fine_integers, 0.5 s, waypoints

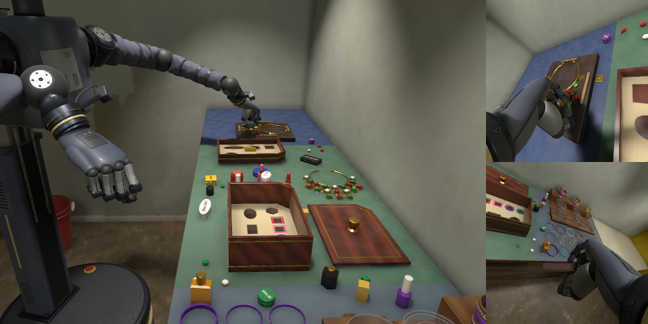R 478 -364 982, 5 -2 -100, 96 -26 5, 16, tips 17 25 106, 17 68 108, 6 44 74, -10 40 66, -21 39 60. L 535 587 837, 3 3 -100, -56 -83 -4, 2, tips 18 -34 106, 19 -57 109, 7 -45 63, -10 -43 55, -22 -42 51. Base. Camera 803 -834 1290, -19 90 -39, 98 22 2
47784,-36381,98227,24614,18793,455,1556,1695,2543,10636,1721,6834,10761,636,4364,7395,-959,4006,6636,-2124,3862,5953,53510,58673,83742,-29678,9017,-291,223,1768,-3356,10630,1885,-5686,10872,655,-4470,6315,-1010,-4329,5544,-2195,-4199,5112,0,0,0

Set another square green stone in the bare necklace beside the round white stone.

47802,-36389,98211,24615,18794,449,1572,1688,2526,10638,1733,6786,10744,638,4323,7361,-962,4012,6647,-2103,3908,5922,54968,65444,81095,-30039,7377,-230,0,1735,-3638,10431,1960,-5174,10558,657,-4473,6306,-1043,-4276,5555,-2142,-4158,5170,3,0,5
